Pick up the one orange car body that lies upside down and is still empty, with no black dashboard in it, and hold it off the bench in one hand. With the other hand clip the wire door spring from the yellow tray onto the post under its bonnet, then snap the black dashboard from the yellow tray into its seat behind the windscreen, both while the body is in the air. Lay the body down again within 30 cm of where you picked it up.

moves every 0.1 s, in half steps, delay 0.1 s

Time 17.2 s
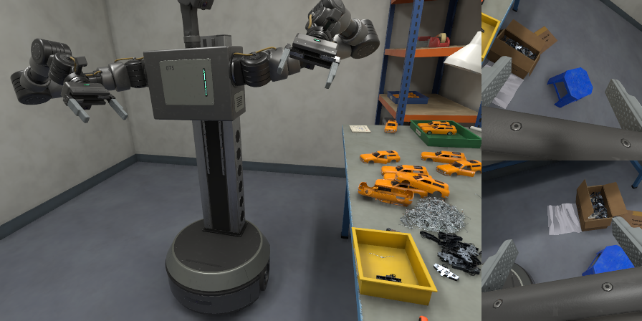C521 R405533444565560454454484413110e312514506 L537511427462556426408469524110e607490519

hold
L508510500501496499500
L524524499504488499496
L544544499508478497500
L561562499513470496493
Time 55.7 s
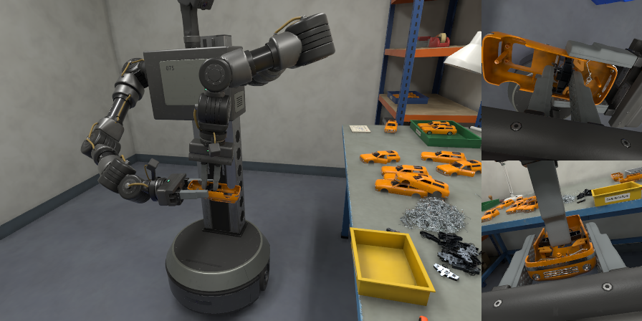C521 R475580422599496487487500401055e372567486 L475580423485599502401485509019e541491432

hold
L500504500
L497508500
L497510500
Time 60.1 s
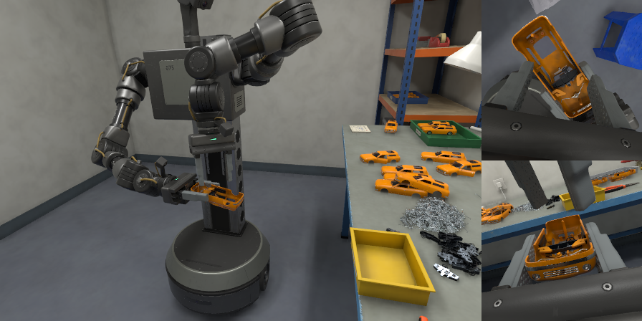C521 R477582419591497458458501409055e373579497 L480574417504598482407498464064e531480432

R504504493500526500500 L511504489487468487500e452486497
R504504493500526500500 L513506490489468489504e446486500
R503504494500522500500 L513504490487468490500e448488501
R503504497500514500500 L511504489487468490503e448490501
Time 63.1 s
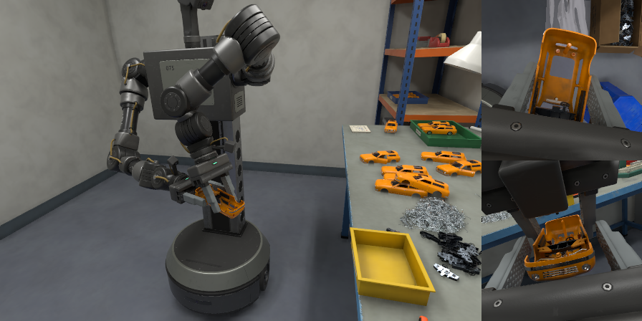C521 R479584417577497436436500423076e380587506 L486589412533590473437500423055e507486429

R480500517500500500504
R447502544
R419504566500500500504e420522562 L511498503499502501500
R411504575e413520572 L531496503499504501500
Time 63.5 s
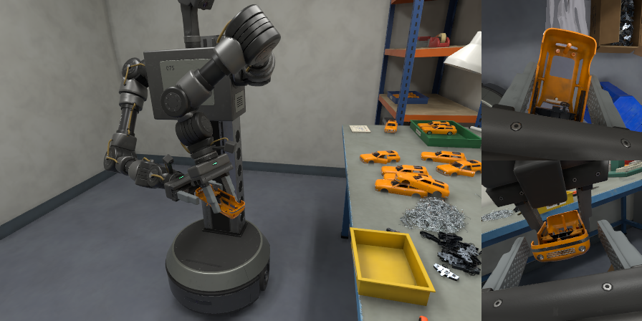C521 R472584423577497436436500423084e375589509 L486589412533590473436500423055e507486429

R432502559 L562496503497508500500
R469500528 L590498503494510500500
R494500506 L607498503493512501500
L610496503493514501500e619494518
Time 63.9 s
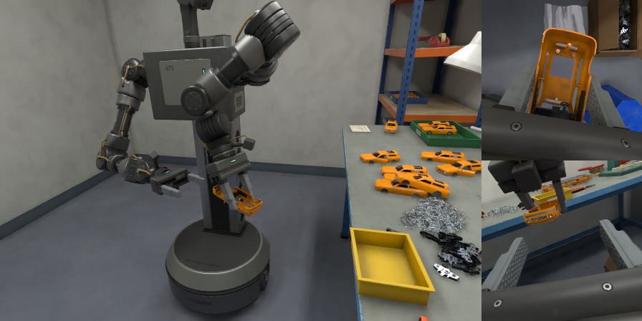C521 R461584433577497436436500423084e362591520 L497589413531590469433498426055e519485429

L612496505493514501500e623496527
L607494506494514500500
L609496505494514500500e647522552
L610496503493512501500e659538570
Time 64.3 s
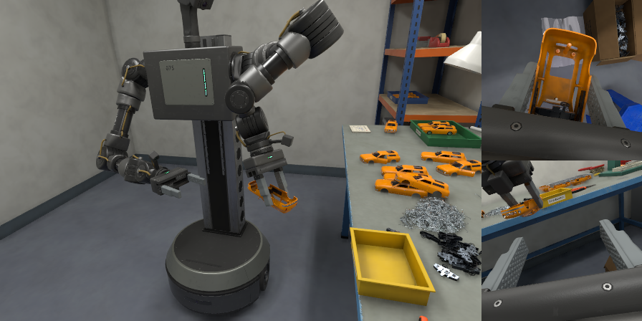C521 R461585433577497436436500423084e361591520 L523588414526588461425494435055e545485435

L612498505493512501500e668552593
L612496508493510501500e658562611
L612494510493506499500e639570621
L613494515494500497500e617570626
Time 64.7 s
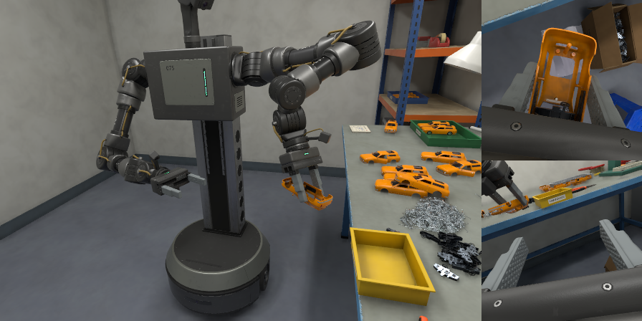C521 R461585432577497436436500423084e362591520 L546587415522587455420490441055e578495453

L612496519499494496500e589564618
L610498523500486494500e563556604
L612498525500480494500
L613498529500478492500
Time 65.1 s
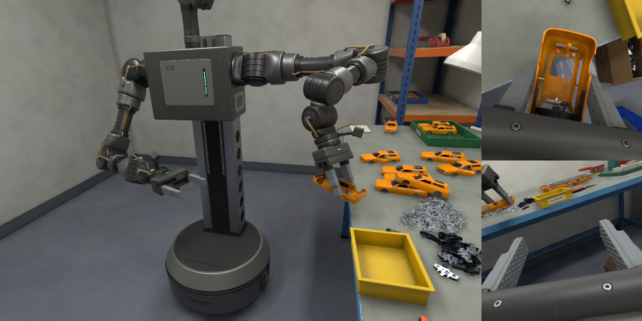C521 R461585432577497436436500423084e362592520 L569586419527586456423491437055e598508477

L614496530501476493500
L612496530501476493500e525520568
L605504529501476493500e517504554
L597514527503476492500e513496538
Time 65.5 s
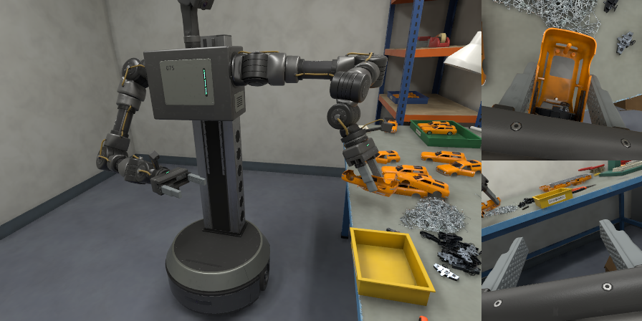C521 R461584432577497436436500423084e362591520 L593586425537585462434495425055e605514494

L573528523503478492500e503494511
L538548513503482494500
L510552504504488496500
L499538499
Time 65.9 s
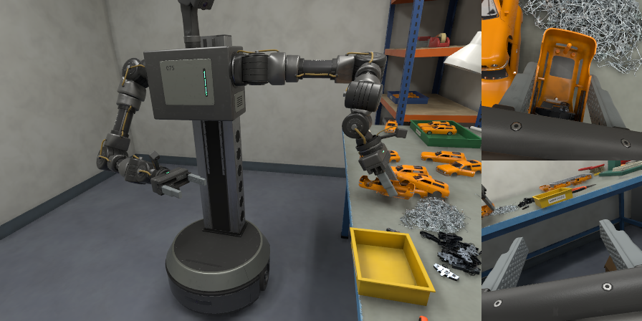C521 R461585433577497436436500423084e362592520 L605594429546583470446500416055e606514497

L499520501
hold
L499500501
L499500499
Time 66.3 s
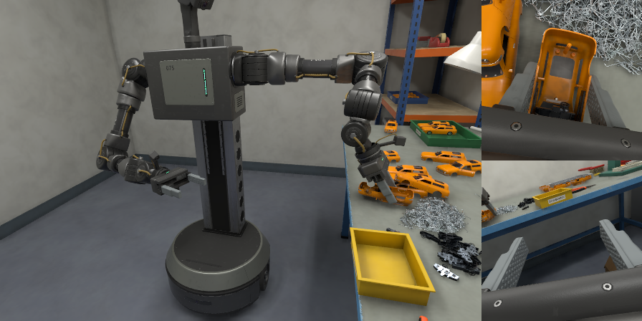C521 R461584433577497436436500423084e362591520 L606598429547583471447501415055e605513494

hold
hold
L500500500500500500518
hold
